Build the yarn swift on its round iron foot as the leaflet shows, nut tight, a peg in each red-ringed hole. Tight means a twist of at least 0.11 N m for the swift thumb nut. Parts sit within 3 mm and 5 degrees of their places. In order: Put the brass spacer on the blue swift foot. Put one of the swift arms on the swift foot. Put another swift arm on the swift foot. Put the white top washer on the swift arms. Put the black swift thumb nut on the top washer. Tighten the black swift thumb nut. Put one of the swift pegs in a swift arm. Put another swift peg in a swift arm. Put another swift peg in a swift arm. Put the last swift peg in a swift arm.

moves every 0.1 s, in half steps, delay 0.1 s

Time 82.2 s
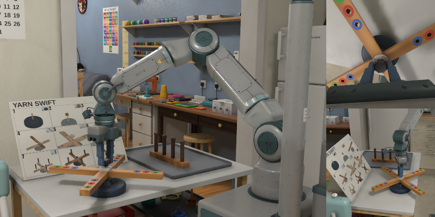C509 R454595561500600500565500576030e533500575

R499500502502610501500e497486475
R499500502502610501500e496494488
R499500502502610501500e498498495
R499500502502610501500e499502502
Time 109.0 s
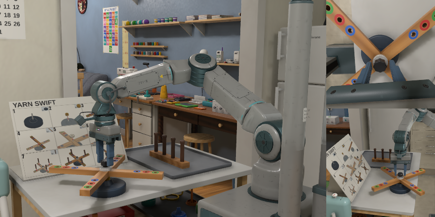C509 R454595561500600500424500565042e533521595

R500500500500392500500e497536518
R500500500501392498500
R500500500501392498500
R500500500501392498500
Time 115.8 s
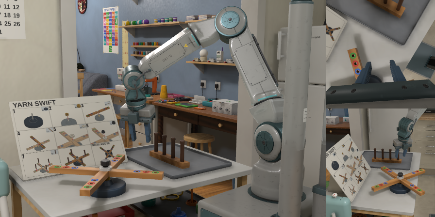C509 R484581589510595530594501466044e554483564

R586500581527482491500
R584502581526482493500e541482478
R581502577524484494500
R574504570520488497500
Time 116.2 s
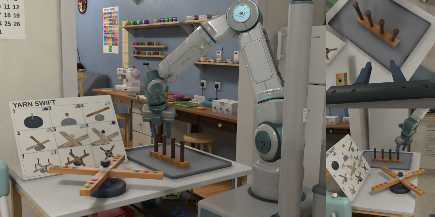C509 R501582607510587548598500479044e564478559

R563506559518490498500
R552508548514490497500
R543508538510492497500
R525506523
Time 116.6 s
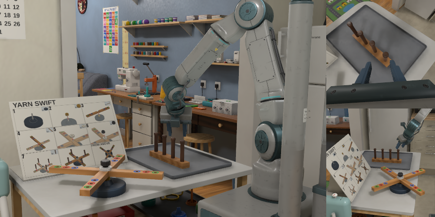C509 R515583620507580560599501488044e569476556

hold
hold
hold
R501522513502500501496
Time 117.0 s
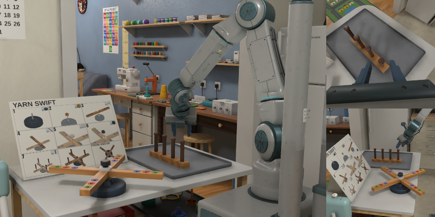C509 R518584623506579561599500489044e569476556

R503548525
R502570527
R503574519
R503570508
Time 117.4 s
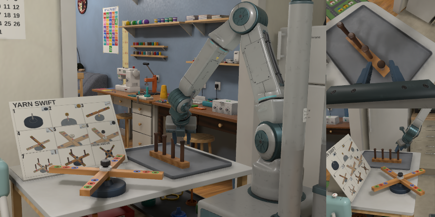C509 R519594627506578562599501489040e566480564

R501560503
R500548500
R500536500e489522534
R500520500
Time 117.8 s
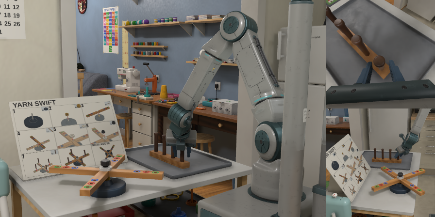C509 R519606628506578562599501489040e561486574

hold
hold
hold
R500500500500500500460
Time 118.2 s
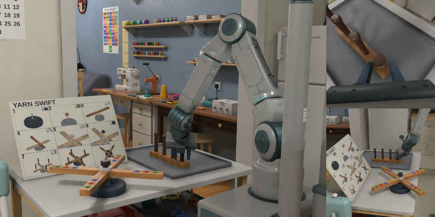C509 R519608628506578562599501489040e560488577

hold
hold
hold
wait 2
R500496500
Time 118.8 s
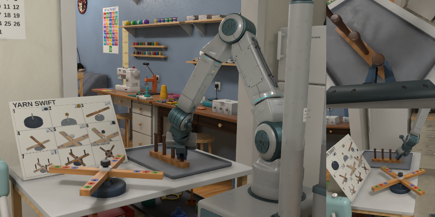C509 R519608628506578562599501489015e560488577

R499474502
R494448498500498500500
R472434483500490500500
R444434467501480498500
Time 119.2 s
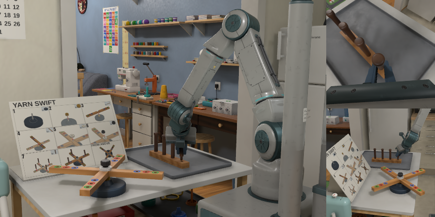C509 R518601627505578562600501490015e562485573

R419446455501474498500
R407460446500472500500
R402468442500470500500
R401472441500470500500
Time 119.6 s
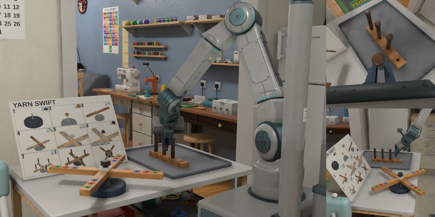C509 R501590617494578562600500509015e562480564

R401476441499468502500e484506498
R401480441499466502500
R402480442500466500500
R399482441500466500500
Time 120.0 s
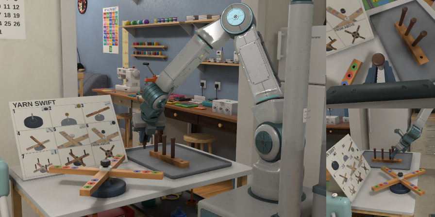C509 R480585605480578559595500532015e558481562

R399486439500466500500
R401486440500466500500
R399488439499466502500
R399492439499466502500e458526520
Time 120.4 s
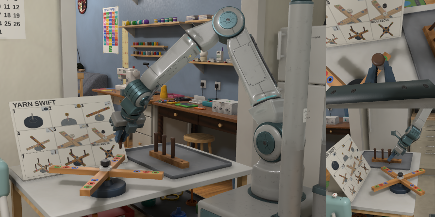C509 R457582590465578551582500557015e549485564

R399496439499468502500e453532522
R401500440500470500500
R406506439500470500500
R412514444499474502500
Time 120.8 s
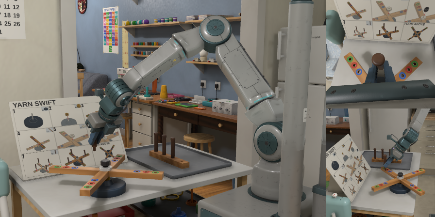C509 R436582577455579542568499574015e538493568

R426520454499478502500
R438526461500482500500
R452526470500486500500
R466524478499490502500
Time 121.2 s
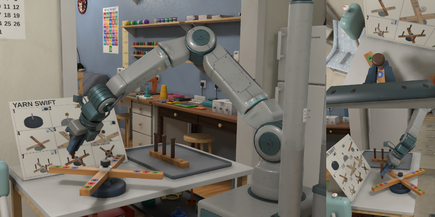C509 R423587569450579536558500581015e530499569

R483516489499494502500
hold
R500500500
hold
hold
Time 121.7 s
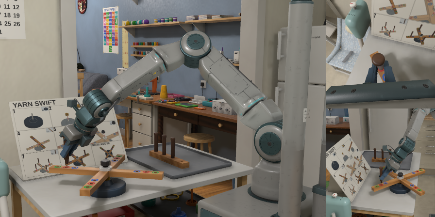C509 R420589567448578534555500584015e526502569

R500504500
R499508502
R497510501
R497508501
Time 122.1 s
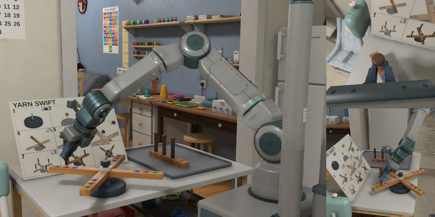C509 R419591567448578534555500584015e525503569

R499508502
R499508502
R500510500
R501510498
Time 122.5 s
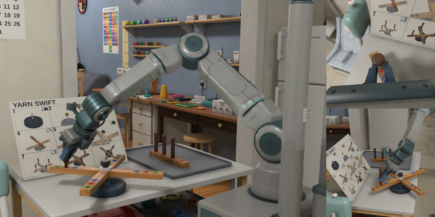C509 R419592567448578534555500584015e524504569

R501510498
R500510500
R500512500
R500512500
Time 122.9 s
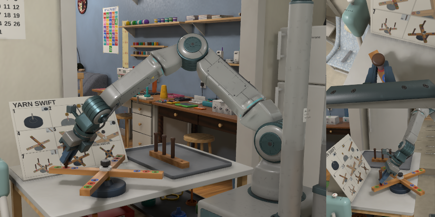C509 R419594567448578534555500583015e523505569

R500510500
R500508500
R500506500
hold
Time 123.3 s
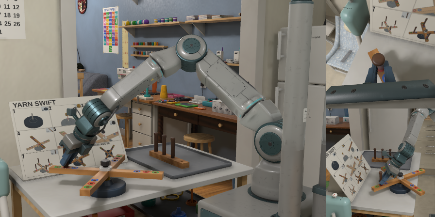C509 R419597567448578534555500584015e523506569

hold
R500500500502500501525
hold
R500498500500500500500
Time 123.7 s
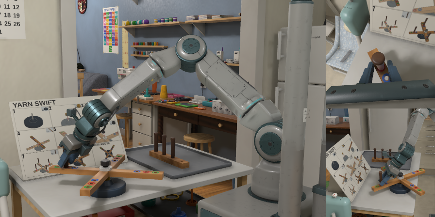C509 R419597567448578534555500584040e522506569

hold
R502496501
R514478491
R532456485
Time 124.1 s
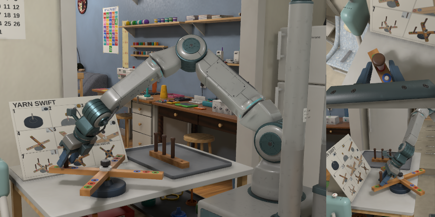C509 R420596567448578534555500584040e523506569

R560448489500504500500e553448491
R583454503500510500500e566442490
R594468522500514500500
R599478539500514500500
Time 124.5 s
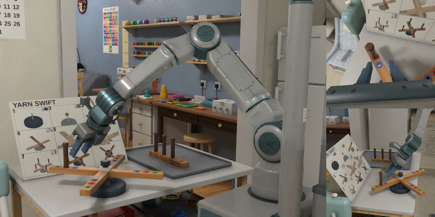C509 R436586567450578537560500580040e537492566

R598486551499514497500
R595490559499516497500
R591492564500518500500
R589494568500518500500
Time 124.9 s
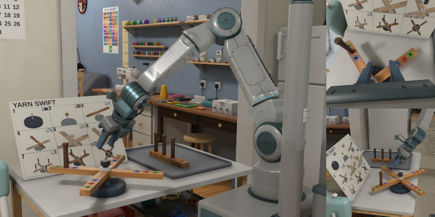C509 R453583577453578542567500574040e548485563

R585494572501518498500
R584496576501518498500
R579498576500518500500e545484490
R578498580500518500500
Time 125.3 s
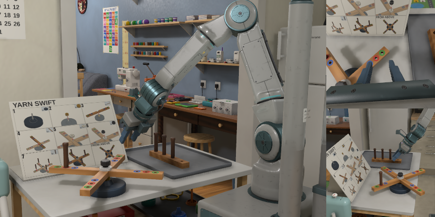C509 R471582592459578548576500565040e560479558

R577498582499518497500
R575498583501518498500
R573498582500516500500
R575500583500516500500
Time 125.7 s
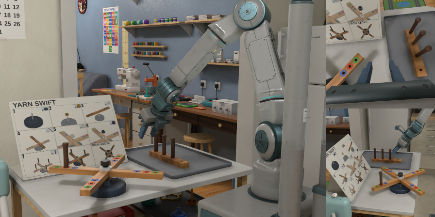C509 R487582610466578552584500555040e567477557

R574502581500516500500
R569502577500514500500
R563502568500512500500
R558504559501510498500
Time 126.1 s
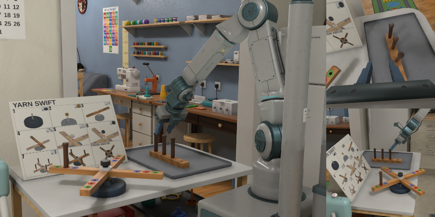C509 R503582628472578555589501545040e573476558

R548506547501508498500
R540508535500508500500
R524504520
hold
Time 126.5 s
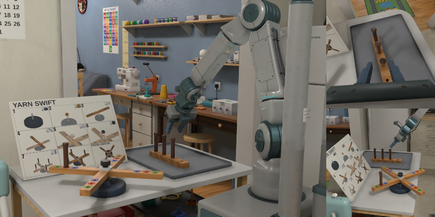C509 R511583636475578557592500540040e574477560

hold
hold
R496524511e498514533
R491552522
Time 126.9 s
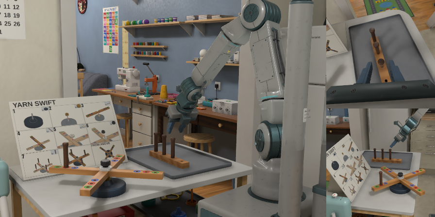C509 R511583636475578557592500540040e574477560

R488572525
R492574516
R495570507
R499562504
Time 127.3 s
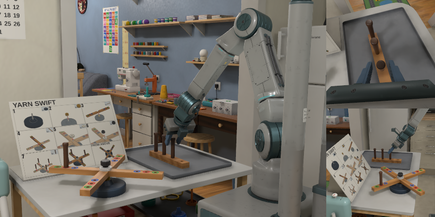C509 R509598640475578557592500540040e572484575

R500548500
R501536498
R501520498
hold
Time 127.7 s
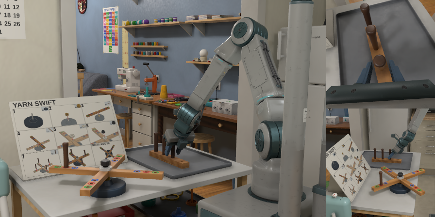C509 R509608640475578557592500540040e572490585

hold
hold
R501500503500500500460
hold
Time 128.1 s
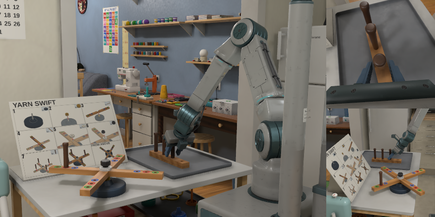C509 R509608640475578557592500540037e572491586

R500500500
hold
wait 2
R500496500
R500474500
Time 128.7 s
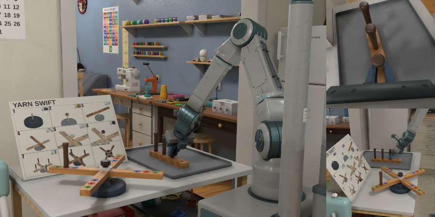C509 R509608640475578557592500540015e572491586

R497450497500496500500
R475436477500488500500
R449436456500480500500
R427448439500472500500
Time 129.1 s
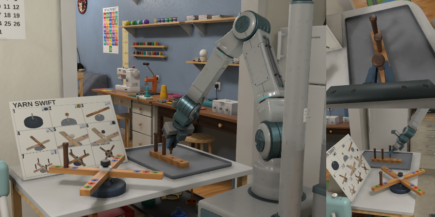C509 R506598637472578556589500545015e571485578

R420464430500468500500e487484463
R415476426500468500500e485492477
R414480423500466500500
R412482422500466500500
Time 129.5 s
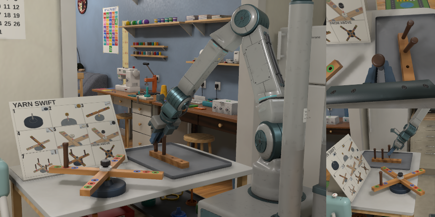C509 R489590623460578548577500564015e568481569

R414486423500466500500
R417490427499468502500
R422492431499470502500
R432496439500476500500
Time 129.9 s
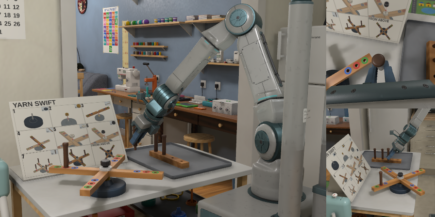C509 R471588607450578537560500580015e563481566

R441502447500480500500
R454510458500484500500
R467512470499488502500e481514521
R482508484e490510515
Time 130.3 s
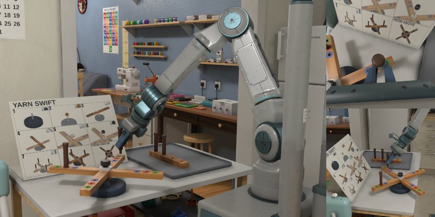C509 R460589596446578530548499588015e557484568

hold
hold
R500500500
R500500500
R500500500
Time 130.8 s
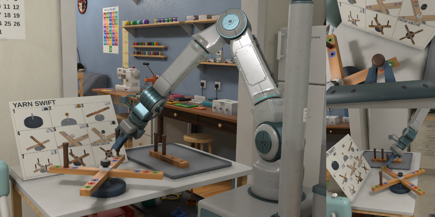C509 R459590595445578529547500588015e556485570

R500502500
R497506501
R497508503
R497508503
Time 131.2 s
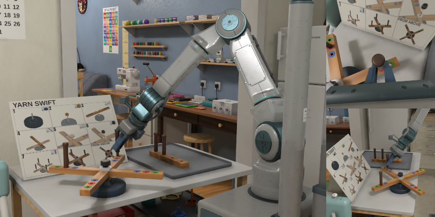C509 R458590595445578529547500588015e556485570

R497508501
R498510499
R500510500
R500510500
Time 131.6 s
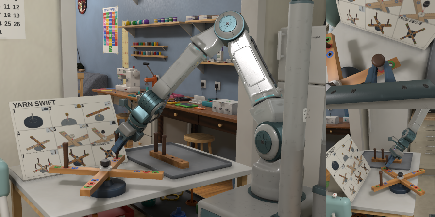C509 R458593595445578529547500588015e555486572

R502510501
R500510500
R500510500
R500510500
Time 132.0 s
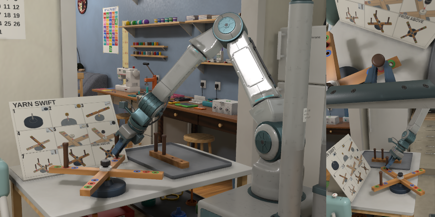C509 R458595595445578529547500588015e554488573

R502510501
R502510501
hold
hold
